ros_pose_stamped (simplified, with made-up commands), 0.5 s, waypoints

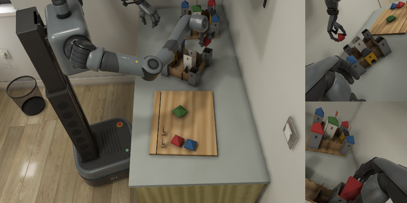R 727 -50 192, -1 1 -100, 83 55 0, 45, tips 17 16 124, 26 77 124, 6 77 125, -14 43 56. L 488 231 192, 1 0 -100, -67 74 0, 45, tips 17 -16 123, 26 -78 124, 6 -78 124, -15 -78 121. Base. Camera 155 -1202 1232, 13 63 -77, 95 -29 -8
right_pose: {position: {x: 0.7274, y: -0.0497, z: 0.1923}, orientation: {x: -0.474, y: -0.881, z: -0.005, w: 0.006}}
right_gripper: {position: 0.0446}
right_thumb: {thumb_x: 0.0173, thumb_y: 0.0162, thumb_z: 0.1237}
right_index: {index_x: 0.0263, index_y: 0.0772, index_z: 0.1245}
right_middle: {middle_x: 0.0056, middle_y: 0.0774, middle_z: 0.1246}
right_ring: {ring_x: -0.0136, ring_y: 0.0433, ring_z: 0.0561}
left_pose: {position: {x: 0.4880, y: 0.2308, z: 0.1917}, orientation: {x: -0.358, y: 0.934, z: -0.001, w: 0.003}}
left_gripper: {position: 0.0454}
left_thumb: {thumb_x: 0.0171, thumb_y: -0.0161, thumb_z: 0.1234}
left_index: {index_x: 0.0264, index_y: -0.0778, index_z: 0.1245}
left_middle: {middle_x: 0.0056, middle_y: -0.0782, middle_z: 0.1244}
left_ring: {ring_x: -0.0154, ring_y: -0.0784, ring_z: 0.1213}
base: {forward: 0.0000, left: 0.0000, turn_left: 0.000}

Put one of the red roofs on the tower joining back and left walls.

right_pose: {position: {x: 0.7529, y: -0.0359, z: 0.1448}, orientation: {x: -0.406, y: -0.914, z: -0.005, w: 0.004}}
right_gripper: {position: 0.0296}
right_thumb: {thumb_x: 0.0179, thumb_y: 0.0265, thumb_z: 0.1222}
right_index: {index_x: 0.0264, index_y: 0.0720, index_z: 0.1238}
right_middle: {middle_x: 0.0056, middle_y: 0.0722, middle_z: 0.1229}
right_ring: {ring_x: -0.0135, ring_y: 0.0429, ring_z: 0.0565}
left_pose: {position: {x: 0.4879, y: 0.2307, z: 0.1917}, orientation: {x: -0.358, y: 0.934, z: -0.002, w: 0.003}}
left_gripper: {position: 0.0456}
left_thumb: {thumb_x: 0.0171, thumb_y: -0.0158, thumb_z: 0.1234}
left_index: {index_x: 0.0262, index_y: -0.0780, index_z: 0.1245}
left_ring: {ring_x: -0.0156, ring_y: -0.0791, ring_z: 0.1213}
